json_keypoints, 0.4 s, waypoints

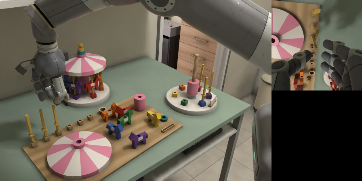R 790 -44 179, 12 -7 -99, 88 -45 14, 22, tips 0 -24 176, 30 22 178, 0 22 178, -30 22 178. Base. Camera 273 569 635, 29 -82 -50, -94 -34 1
{"arm": {"points": [776.5, -35.8, 298.2, 771.8, -34.9, 176.4, 809.2, -53.8, 182.2], "thumb": [0.0, -24.0, 176.1], "index": [30.3, 22.2, 178.4], "middle": [0.0, 21.5, 178.3], "ring": [-30.3, 21.8, 178.4]}, "base": [0.0, 0.0, 0.000]}

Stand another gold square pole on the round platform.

{"arm": {"points": [779.0, -34.3, 242.3, 775.6, -31.9, 120.5, 812.9, -50.9, 126.5], "thumb": [0.0, -24.1, 176.0], "index": [30.3, 22.1, 178.4], "middle": [0.0, 21.9, 178.4], "ring": [-30.3, 21.7, 178.4]}}
